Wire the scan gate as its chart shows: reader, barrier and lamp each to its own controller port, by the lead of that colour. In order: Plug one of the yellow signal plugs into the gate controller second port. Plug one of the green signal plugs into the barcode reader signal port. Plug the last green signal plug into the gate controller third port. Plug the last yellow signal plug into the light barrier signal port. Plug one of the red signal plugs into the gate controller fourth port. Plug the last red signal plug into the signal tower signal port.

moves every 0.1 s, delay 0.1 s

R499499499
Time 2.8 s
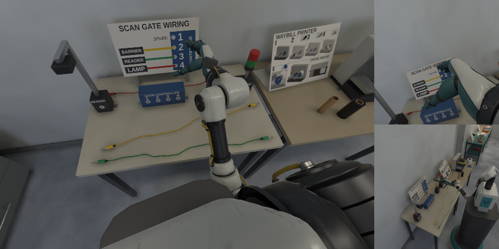C557 R498585369419537546533464587096t515488623i521606624m504606625r487607622l472604602e535631266 E479557

Rm500498500
Ri498500500m500481499r500489501l500498501
Ri496500500m500456485r500458494l502476507
Ri495500500m502445462r502437467l506446496
Rm502460456r503450448l507439468
Ri498500500l505462455
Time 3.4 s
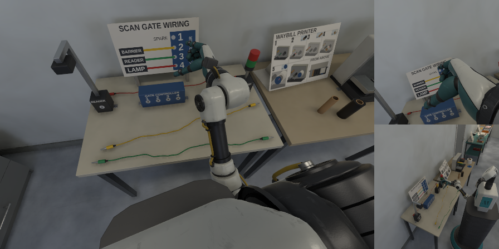C557 R498585368419537546533464587073t515488623i516605624m505547590r489543590l477549597e535631266 E479557

Rl501489465
Rm500499494l500500486
Rt500501500i500499500m500500495r500501495l500501494
R499498503501500499500t500512501i500489501
R500496508501500497500t500514501i500487501
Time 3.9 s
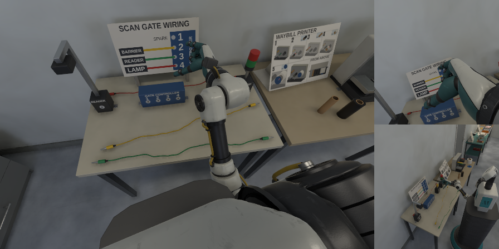C557 R498585369419537546533464587066t515491624i515601625m506543574r490540567l478538560e535631266 E479557

R500496509t500515501i500485501
Rt500513500i500486500
Rt500513500i500487500
Rt500513500i500488500
Rt500511500i500490500
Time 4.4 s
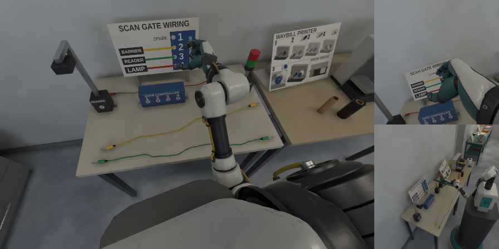C557 R499584371420539546532463587032t515514624i516578625m506543574r490540566l478539560e536630269 E479557

Rt500508500i500495500
Rt500502500i500496500
R499498499t500502500i499498500
Rt500503499i500495499r500500499l500500499
Rt501511498i501488498m500500497r500500497l501501498
R498498499t500504499i500496499m501500500r500500499l501500500
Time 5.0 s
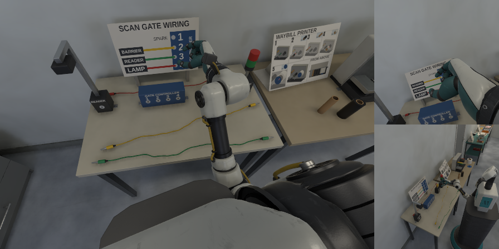C557 R499584371420539546532463587019t515523624i515570625m506543574r490540566l478539559e536630269 E479557

Rt500508499i500493499m500500498r500500498l500501498
Rt499494501i499507501m500500502r500500502l500500501
E497499
E479494
E452487
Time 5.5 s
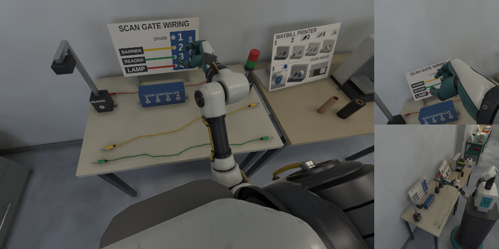C557 R498584371420539546532463587018t515523624i515570625m506543574r490540566l479539559e536630270 E479557

E430481
E426480
E446486
hold
hold
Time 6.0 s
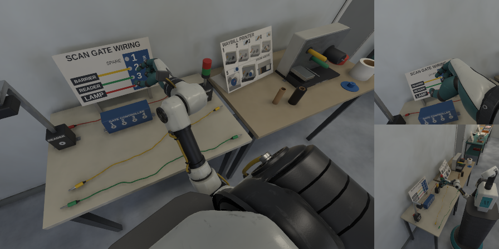C552 R455586362410539519504463593020t515522624i515571625m506543574r490540566l479539560e522632277 E461552

hold
hold
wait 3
R499502499e501504500
R499509499e501511500
R499519499e502519500
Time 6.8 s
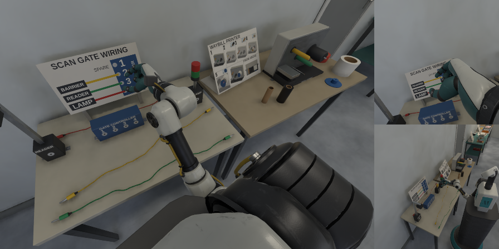C552 R452586361410539517502462593020t515522624i515571625m506543574r490540566l479539560e521633277 E460552

R500525499e503524499
R500527499e503525499
R499523499e502525501
R499521499e500524502
R499521499e500524502
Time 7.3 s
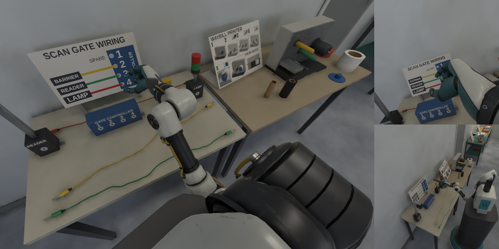C553 R453587359410539517502463593020t515522624i515571625m506543574r490540566l479539560e523634275 E460552

R499521499e500524502
R499519499e500523503
R500519499e500523503
R500516499e499523504
R500509499e497519506
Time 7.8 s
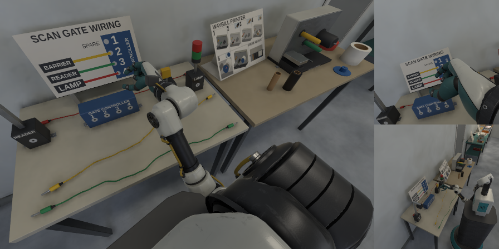C554 R455587357410539517502463593020t515522624i515571625m506543574r490540566l479539560e524633273 E460552

hold
R500498498
R500497498501500500500
hold
hold
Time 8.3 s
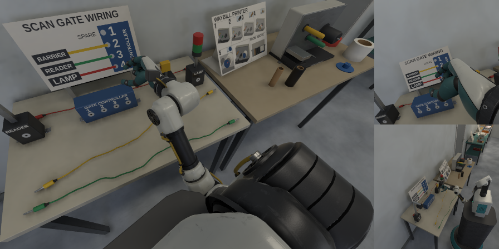C554 R456584356410539518502462592020t515522624i515571625m506543574r490540566l479539560e524632273 E460552

hold
B500504502
B500512506
B500523511
B500534516
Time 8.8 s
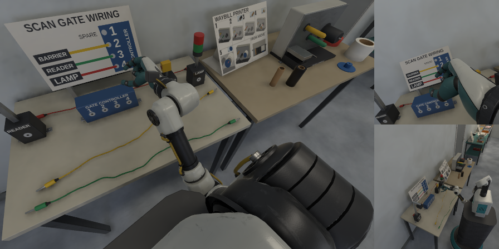C554 R456584356409539518502462593020t515522624i515571625m506543574r490540566l479539560e520632271 E460552

B499543520
B499552524
B499558528
B499562530
B498566532
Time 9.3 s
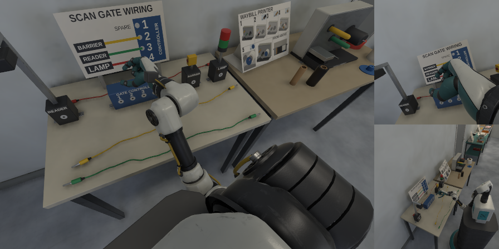C554 R456584356410539518502462592020t515522624i515571625m506543574r490540566l479539560e520632271 E460552

B498568532
B498569533
B498566532
B498562530
B499557527
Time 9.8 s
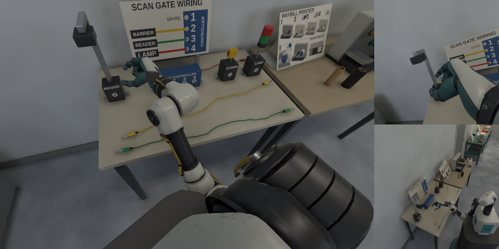C554 R457584356410539518502462592020t515522624i515571625m506543574r490540566l479539560e523632272 E460552

B499551524
B499542520
B500532516
B500522511
B500512506
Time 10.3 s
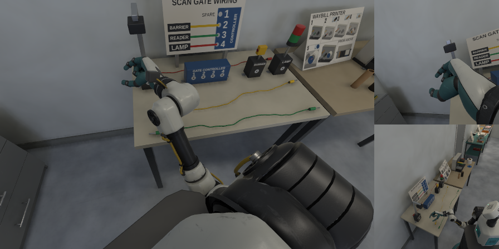C554 R457584357410539518502462592020t515522624i515571625m506543574r490540566l479539560e525632274 E460552

hold
hold
hold
hold
hold
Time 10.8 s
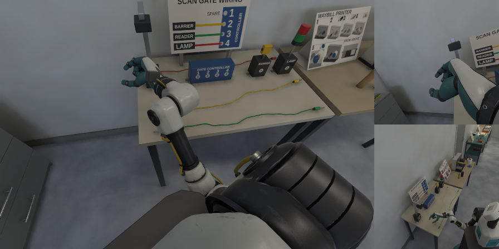C554 R456584356410539518502462593020t515522624i515571625m506543574r490540566l479539560e524632273 E460552

hold
hold
hold
R504503501499499499500
R508508503498498497500
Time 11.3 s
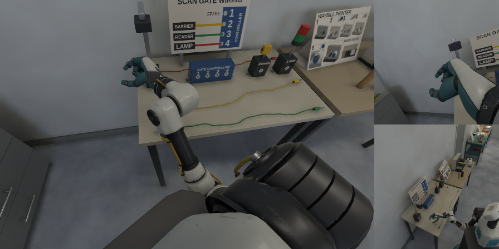C554 R456584356410539518502462592020t515522624i515571625m506543574r490540566l479539560e526632274 E460552

R516517507496496494500
R522524510495494493500
R526530512494493492500
R528534512493493491500
R529537513493493490500
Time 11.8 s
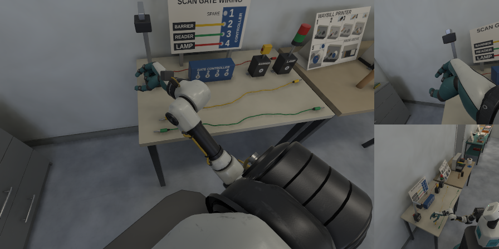C554 R466596361413550506490470595020t515522624i515571625m506543574r490540566l479539560e562624288 E460552

R530541514493492489500
R530543514493492489500
R529544514493492490500
R528545514493492490500
R528546514493493490500
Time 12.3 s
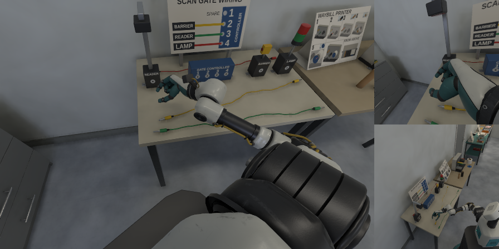C554 R482619367424564488472486595020t515522624i515571625m506543574r490540566l479539560e588601299 E460552

R525542513494494491500
R521537511495495492500
R515528507496495494500
R510519504497497496500
R505509502
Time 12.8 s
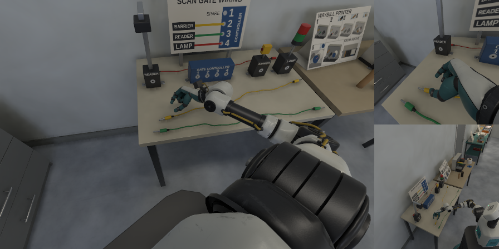C554 R493638373435571474462499592020t515522624i515571625m506543574r490540566l479539560e588598302 E460552

R502503500
hold
hold
hold
R499497498501500498500
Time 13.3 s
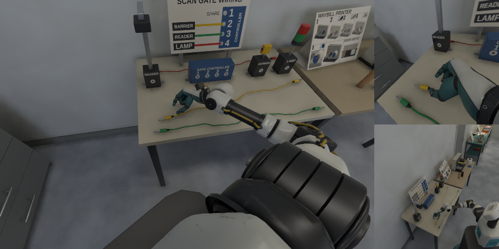C554 R494640373435572473462500592020t515522624i515571625m506543574r490540566l479539560e588599302 E460552

R498496498502500496500
R497495496502500493500
R497495495503501491500
R496494494504501491500
R497494494504501491500
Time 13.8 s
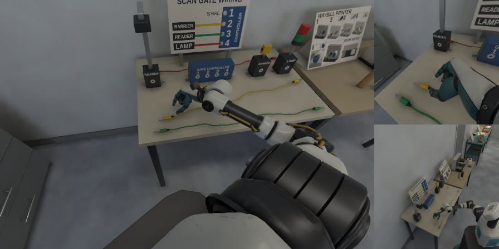C554 R494639372444580477463500593020t515522624i515571625m506543574r490540566l479539560e586601301 E460552

R497495496503501492500
R498496497502501495500
hold
R499498498501500499500
hold
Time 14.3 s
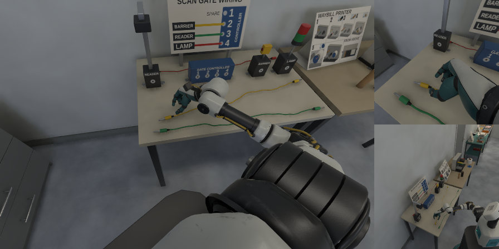C554 R494638371450585481464500593020t515522624i515571625m506543574r490540566l479539560e584604300 E460552

hold
hold
R497502499
R494506497
R490512495
R487517494500501500500
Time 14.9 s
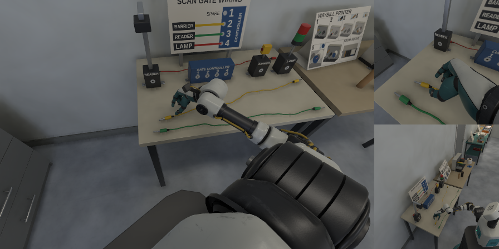C554 R492640370450585481464500593020t515522624i515571625m506543574r490540566l479539560e580609297 E460552

R486520494
R487519495
R491516496
R494513497
R497508498
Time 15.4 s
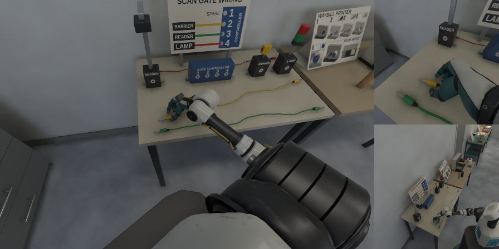C554 R487649368450585481464500593020t515522624i515571625m506543574r490540566l479539560e570619291 E460552

R499506498
R499506498t499501500
Rt499505500i500495500m500500499r500500499l500500499
Rt499509499i501491499m500500497r500500497l500500497
Rt499511498i501489498l501500497
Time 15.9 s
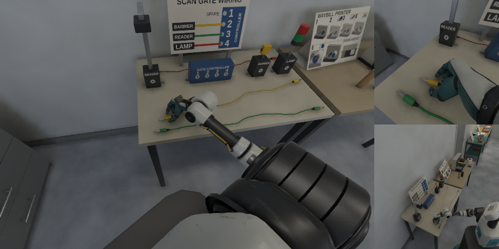C554 R486650368450585482464499593018t517524624i515571625m506543573r490540566l479539559e569620291 E460552

Rt498507498i500492498m500500497r500500497
R500503499t498506499i500494499m500500497r500500497l501501498
R500499499m500500497l500500498
R500498499t498504500i500496500m500500497r500500497l500500498
R500498499t498505499i500495499m500500497r500500497l500500498
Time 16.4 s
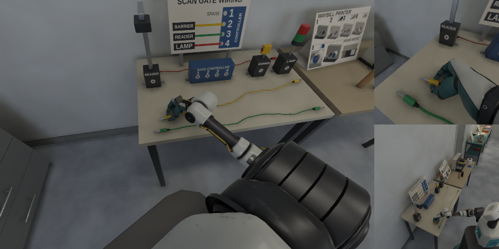C554 R486650368450585481464499593004t517533623i516561624m506543568r490540561l479540555e569620291 E460552

Rt499502500i500498500m500500497l500501498
Rt499501500i500499500r500501498l500501498
Rm500501499l500501499
Rm500501501r499501500
Rl500500501
